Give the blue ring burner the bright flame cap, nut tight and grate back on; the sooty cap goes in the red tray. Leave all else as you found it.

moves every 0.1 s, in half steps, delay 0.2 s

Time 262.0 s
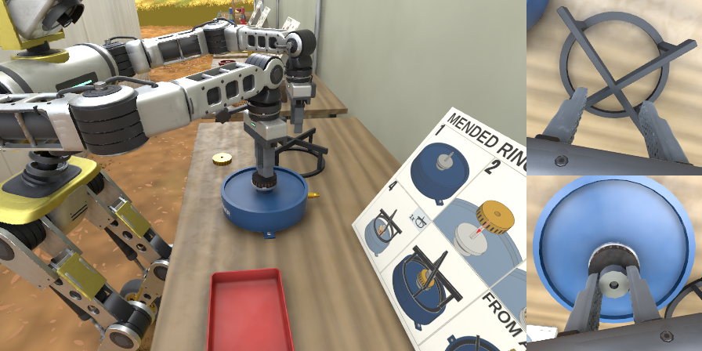C531 R503591407500600500456500590027e450541357 L525587461500600500491500600056e470535508

R499498501500568500500
R499502499500598500500
R500502500500610500500
R500502500500612500500
R500502500500612500500
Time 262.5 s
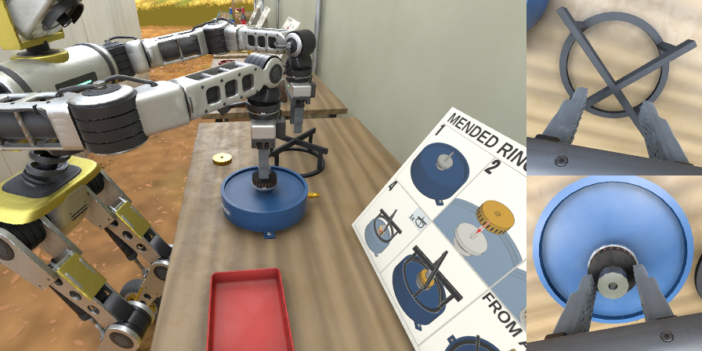C531 R503591407501600500522500598041e450541357 L525587461500600500491500600056e470535508

R501500499500614500500
R501500499500614500500
R500500500500612500500
R499500501500612500500
R500500500500612500500
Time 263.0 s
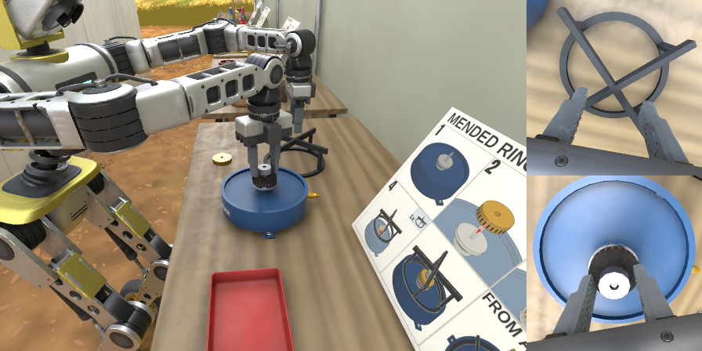C531 R503591407500600500595500530041e450540358 L525587461500600500491500600056e470535508

R500500500500612500500
R500500500500612500500
R500500500500612500500
R500500500499612499500
R500500500499612499500
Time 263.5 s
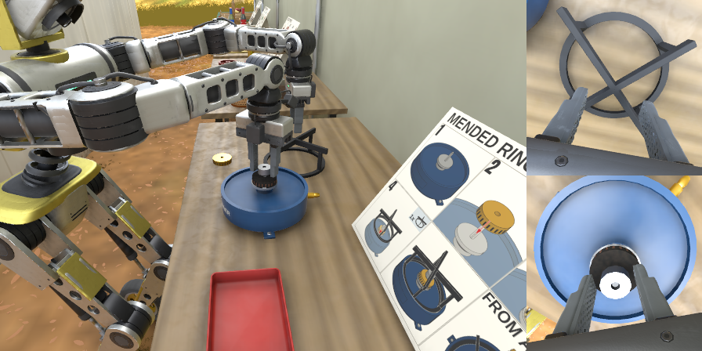C531 R503591407500600500574500433041e450540358 L525587461500600500491500600056e470535508

R500500500500612500500
R500500500500614500500
R500500500500614500500
R499500501500612500500
R500500500500612500500
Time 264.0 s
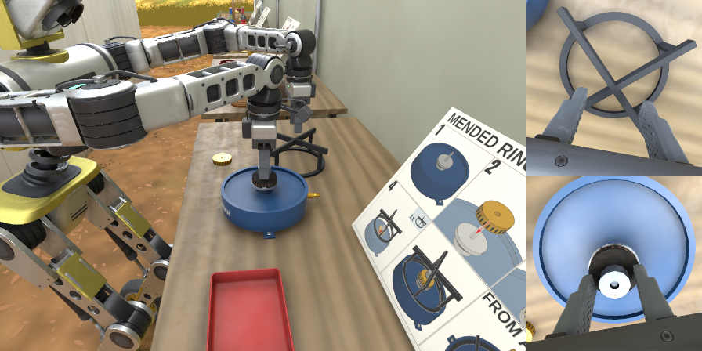C531 R503591407500600500479500402041e450539358 L525587461500600500491500600056e470535508

R500500500500612500500
R500500500500612500500e499490499
R500500500500612500500
R500498500500606500500
R500500500500566500500
